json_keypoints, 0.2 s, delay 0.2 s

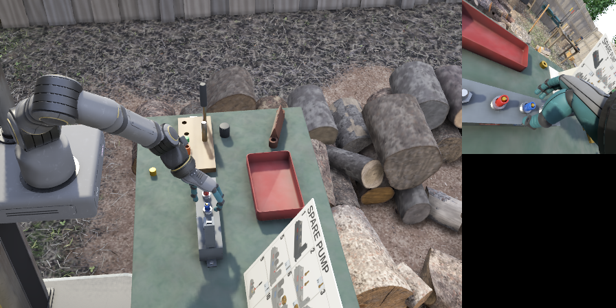R 455 -74 90, 0 1 -100, 87 -49 -1, 49, tips 13 8 105, 21 70 105, 5 70 106. Base. Camera 453 -1074 1194, 5 73 -68, 100 -8 -1
{"arm": {"points": [455.2, -74.8, 209.6, 424.6, -56.9, 89.9, 484.6, -90.8, 89.3], "thumb": [12.7, 8.2, 104.9], "index": [20.5, 69.6, 105.5], "middle": [5.4, 69.9, 105.8]}, "base": [0.0, 0.0, 0.000]}

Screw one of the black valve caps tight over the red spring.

{"arm": {"points": [427.9, -126.4, 272.5, 418.4, -81.0, 156.5, 473.5, -122.7, 156.3], "thumb": [12.8, 7.7, 104.9], "index": [20.5, 69.8, 105.5], "middle": [5.4, 70.0, 105.8]}, "base": [-0.1, -0.1, 0.000]}
